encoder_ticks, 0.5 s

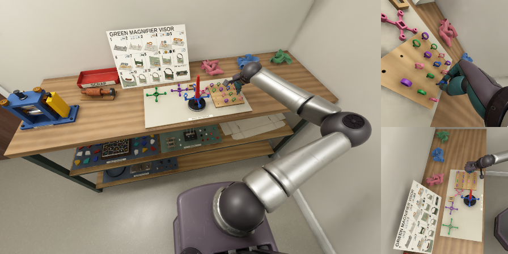R joints 67 72 85 91 -101 56 23, 632 -206 56, 2 -27 -96, 100 8 0, 0, tips 15 40 124, 17 51 125, 6 44 73, -10 40 65, -21 39 59. Torso joints 627. Base. Camera 14 142 642, 57 -8 -82, -13 -99 0
2806,2867,3017,3081,902,2680,2308,0,15,40,124,17,51,125,6,44,73,-10,40,65,-21,39,59,627,0,0,2048

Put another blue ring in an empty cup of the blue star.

2852,2792,3091,3254,916,2719,2414,0,16,44,123,18,46,124,6,44,69,-10,40,61,-21,40,55,626,0,0,2048
